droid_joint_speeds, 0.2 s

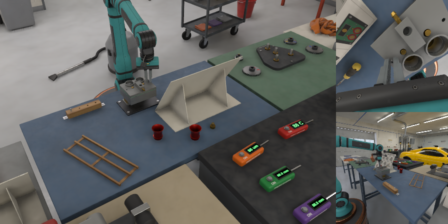R joints -14 -13 111 0 81 -161, 510 116 129, 0 1 -100, -9 -100 -1, 8. Base. Camera 1912 -7 1030, -77 12 -62, 16 99 0

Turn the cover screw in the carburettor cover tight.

[-0.01, 0.00, 0.00, -0.02, 0.01, 1.95, 1.00, 0.000, 0.000, 0.00]
